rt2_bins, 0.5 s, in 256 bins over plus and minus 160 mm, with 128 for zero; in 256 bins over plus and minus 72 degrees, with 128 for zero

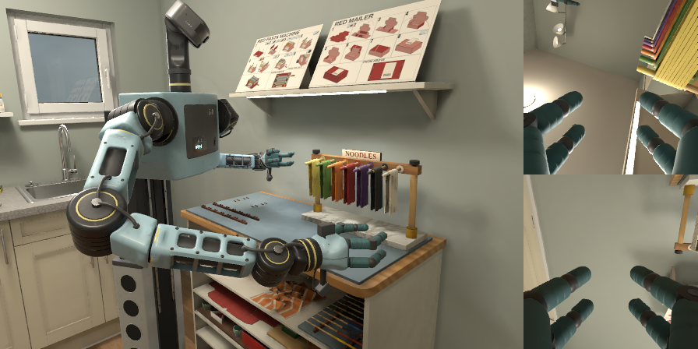R 587 -211 1092, 75 66 0, -66 75 0, 36, tips 18 -26 131, 19 26 131, -19 26 131, -19 -26 131. L 247 434 1157, 71 -67 24, 71 67 -21, 52, tips 19 34 131, 19 -34 131, -19 -34 131, -19 35 131. Base. Camera 584 -904 1368, -30 93 -20, 95 30 -2

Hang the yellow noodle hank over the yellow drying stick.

0 128 128 128 128 128 128 173 128 128 128 128 128 128 128 128 128 128 128 128 97 112 88 161 126 128 134 128 128 128 128 128 128 128 128 128 128 128 128 128 128 128
